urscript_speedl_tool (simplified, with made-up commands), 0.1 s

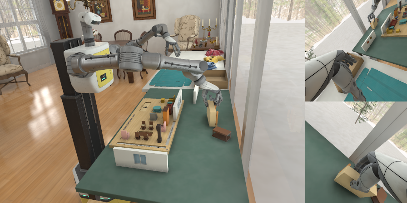R 285 503 1030, 0 100 0, 99 0 -12, 24, tips 15 30 134, 26 71 135, 7 71 135, -11 43 67. L 132 361 1749, 0 100 0, -72 0 70, 104, tips 9 10 133, 25 -112 135, 7 -113 135, -11 -113 131. Base. Camera 596, -3 41 91, 100 8 0

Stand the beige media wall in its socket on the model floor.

right: speedl(in_tool([0.048, -0.126, -0.168, 0.01, 0.01, 0.08]), a=5)
right: rq_move(232)
right: set_thumb([0.000, 0.000, 0.000])
right: set_index([0.000, 0.000, 0.000])
right: set_middle([0.000, 0.000, 0.000])
right: set_ring([0.000, 0.000, -0.017])
left: speedl(in_tool([0.000, 0.000, 0.000, 0.00, 0.00, 0.00]), a=5)
left: rq_move(0)
left: set_thumb([0.000, 0.000, 0.000])
left: set_index([0.000, 0.000, 0.000])
left: set_middle([0.000, 0.000, 0.000])
left: set_ring([0.000, 0.000, 0.000])
set_base([0.000, 0.000, 0.00])
